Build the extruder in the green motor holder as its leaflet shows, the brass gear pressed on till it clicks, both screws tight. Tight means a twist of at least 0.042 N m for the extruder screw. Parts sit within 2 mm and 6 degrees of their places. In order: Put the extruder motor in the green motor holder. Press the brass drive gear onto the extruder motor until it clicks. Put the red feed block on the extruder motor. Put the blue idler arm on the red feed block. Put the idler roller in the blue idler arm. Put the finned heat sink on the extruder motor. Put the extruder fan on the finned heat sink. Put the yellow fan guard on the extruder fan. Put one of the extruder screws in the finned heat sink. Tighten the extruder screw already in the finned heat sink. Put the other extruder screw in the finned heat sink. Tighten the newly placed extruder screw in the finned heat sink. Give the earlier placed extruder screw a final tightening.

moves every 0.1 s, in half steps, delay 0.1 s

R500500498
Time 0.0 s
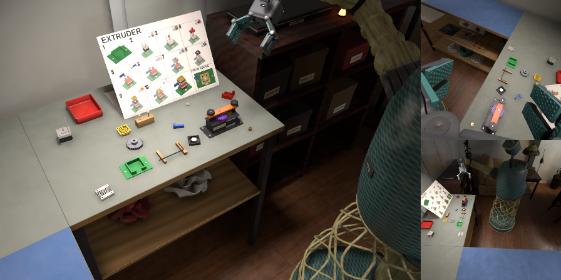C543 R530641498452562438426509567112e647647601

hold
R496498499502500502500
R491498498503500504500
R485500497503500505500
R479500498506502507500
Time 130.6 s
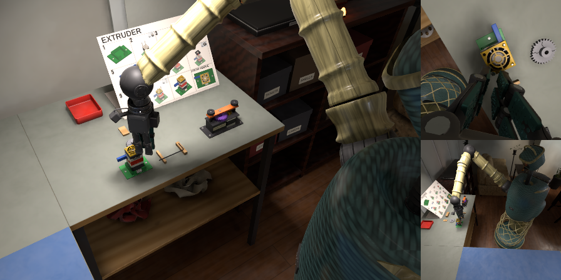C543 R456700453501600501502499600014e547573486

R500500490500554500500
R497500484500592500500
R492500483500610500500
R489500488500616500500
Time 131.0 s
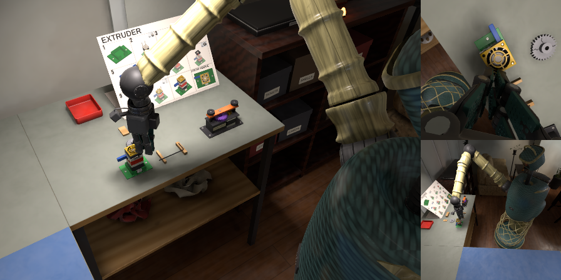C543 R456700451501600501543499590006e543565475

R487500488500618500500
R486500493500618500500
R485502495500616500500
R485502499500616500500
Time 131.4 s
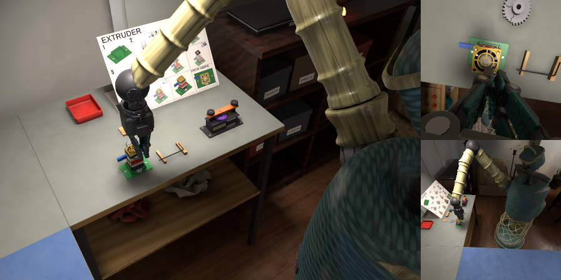C543 R453700449501600500597499524006e534556456

R484502503502616500500
R487502505502616500500
R487504507502614502500
R492504510500602502500
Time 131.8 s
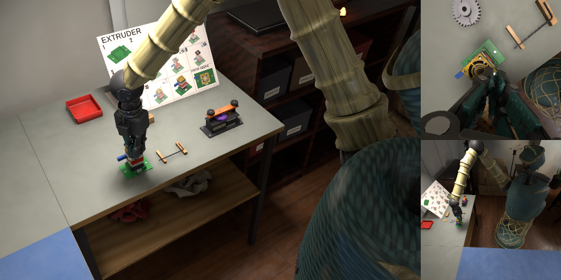C543 R450700450501600501580499440006e526552436

R494504509500578500510e473496438
R500502502500514500508
R505500493500448500500
R511500492500408500500
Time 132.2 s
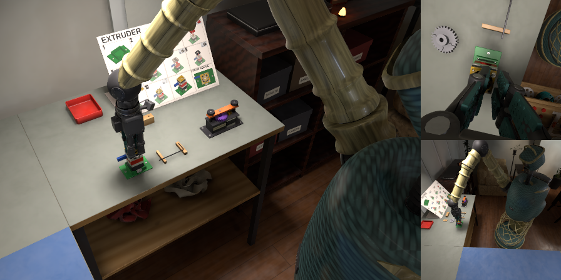C543 R449700451501600501551500414014e523551429

R513498493500390500500
R513498493500384500500
R515498495500382498500
R516500499500384498500
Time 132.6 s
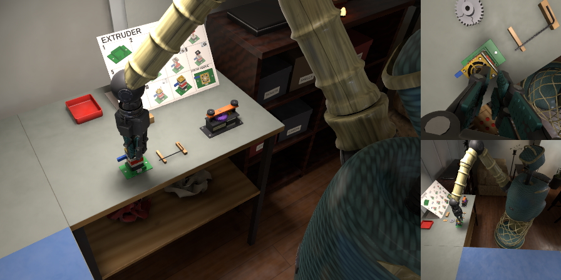C543 R451700450501600501597500474014e531553446

R515500503500384500500e539532588
R514498507500384500500
R514498509500384500500
R511500512500384500500
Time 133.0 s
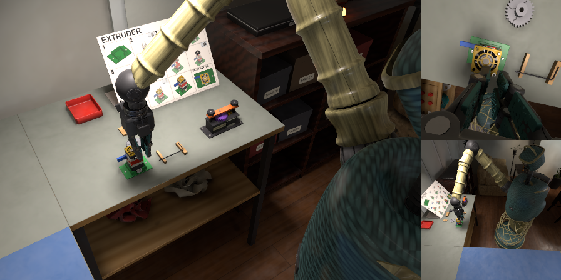C543 R455700450501600501581499559014e539560466

R507502515500386500500
R505500513500398500500
R502500508500424500486
R500500500500486500500
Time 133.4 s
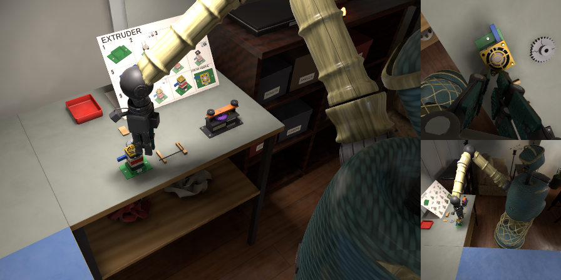C543 R456700453500600501503499600014e548573486

R498500490500550498500
R497502484500592498500
R493502485500612500500
R491502488500618500500
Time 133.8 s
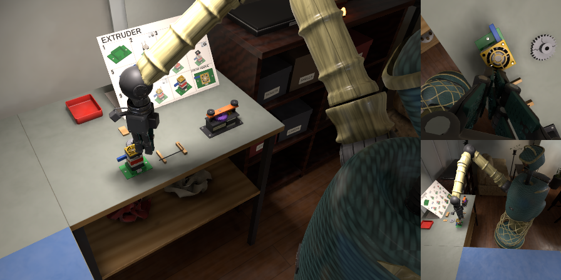C543 R456700451501600500543499590005e543565475

R487502488500618500500
R486504493502618500500
R485504495502618500500
R484504499500618500500
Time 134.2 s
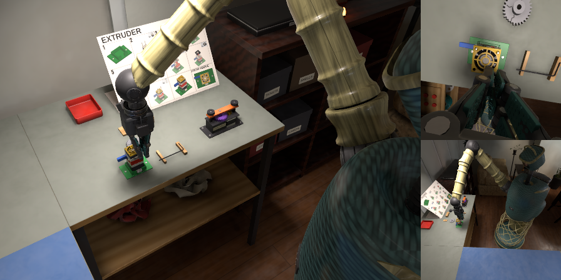C543 R453700449501600501597499524005e534556455

R484504503500618502500
R487506507500618502500
R488506509500614500500
R492506510500602500500
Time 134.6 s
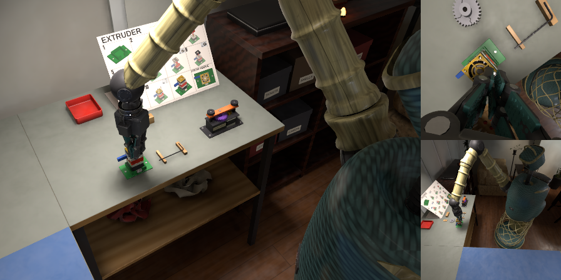C543 R450700450500600500580500440005e526552437

R496506509500578500510
R500504502500516500508
R505504495502450500500
R511504492500408500500
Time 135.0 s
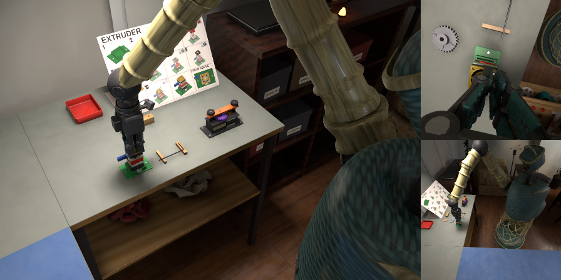C543 R449700451501600501552500414014e524552431

R512500491500390500500
R515498493500384500500e536514584
R515498495500384498500
R516498499500384498500
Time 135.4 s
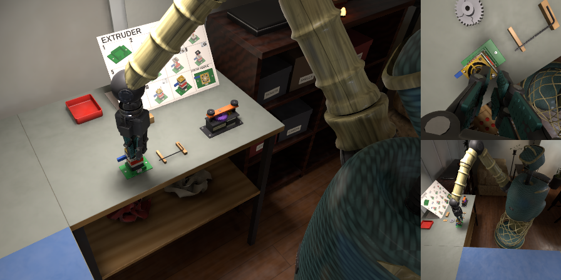C543 R452700449501600501599499485014e533555452

R515500505500384500500
R514500509500384500500
R512498510500384500500
R510500510500384500500
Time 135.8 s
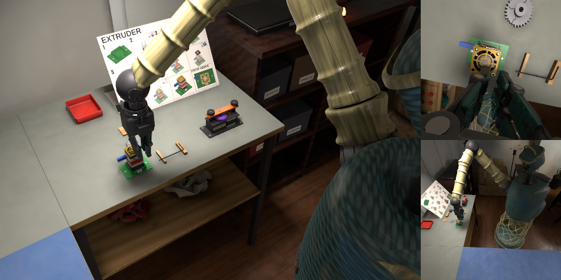C543 R455700450501600501581499559014e539561467

R509500512500386500500
R505500513500398498500
R500500510500416498500
R499500504500452500500
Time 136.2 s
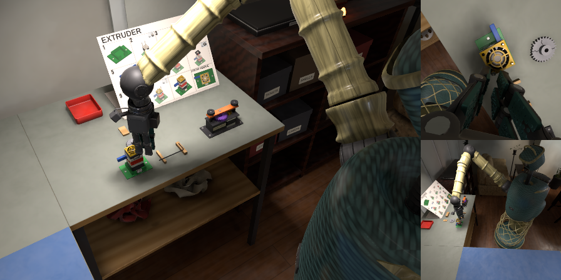C543 R456700453501600501510499599014e547572484

R500500500
R502498498500498500500
hold
hold
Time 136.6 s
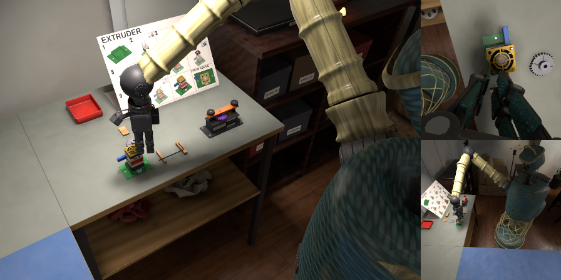C543 R456700454501600501489499599014e548575488

R497502495500536500486
R495502487500572500500
R494500483500596500500
R492500483500610500500
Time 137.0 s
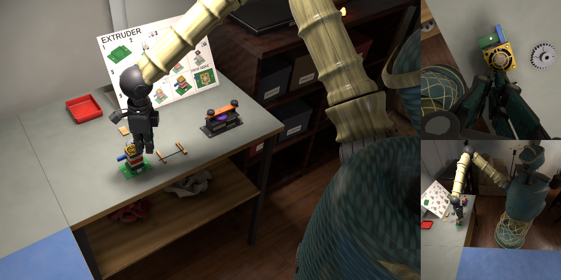C543 R456701452501600501524499597006e544569480

R491500486500614500500
R487500488500616500500
R484500491500616500500
R485502495502616500500
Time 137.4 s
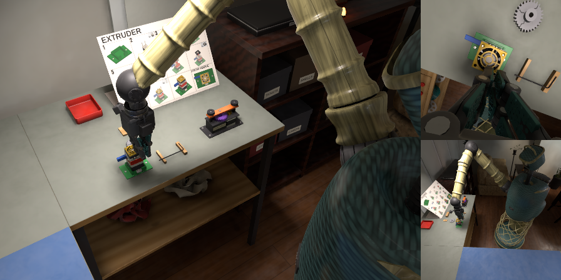C543 R454701450501600500584499554006e538561466

R484502499502616500500
R484502501500618500500
R485502505500618502500
R488504509502614502500
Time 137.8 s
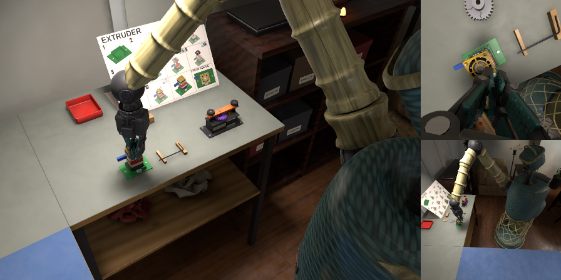C543 R451700449501600500591499459006e528553442

R489504508502602500500
R493504508500578500510
R498502502500514500508
R505502495500448498500
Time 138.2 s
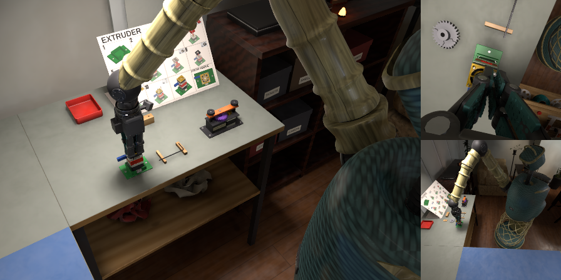C543 R449700451500600501548500412010e523552431

R511502492500408498500
R514502491500390500500
R515502493500382500500
R515500495500382498500e537522588
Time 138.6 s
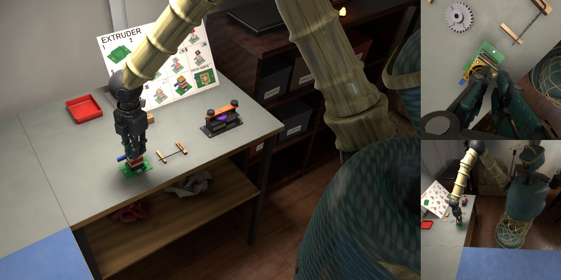C543 R451700449500600501593500463014e531554448

R516500499500382498500
R517500503500382500500
R514500507500384500500
R512500510500384498500
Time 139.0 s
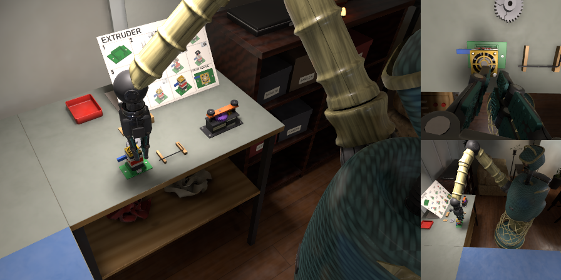C543 R454700450501600501587499550014e539561467

R509500512500384498500
R507500513500386500500
R504500511500398500500
R502500510500422500486
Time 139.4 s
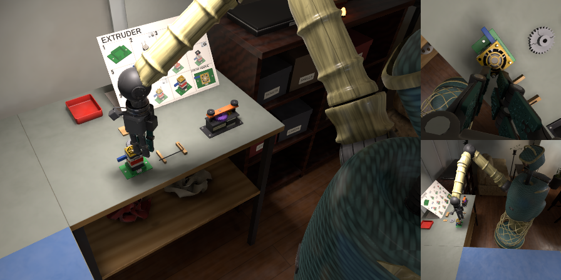C543 R455700452501600501528499596014e545570481

R500500500500486500500
R500500490500552500500
R497500484500592500500
R494500483500610500500
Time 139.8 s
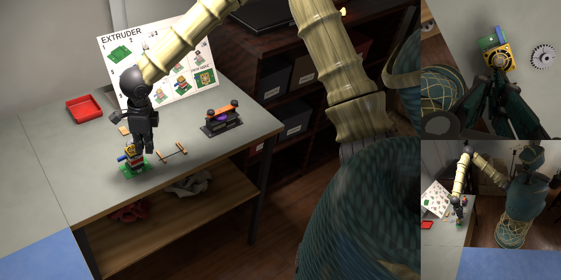C543 R456701453501600501514499599005e546572484

R491500486500618500500
R487500488500618500500
R486500491500616500500
R484502493500616502500
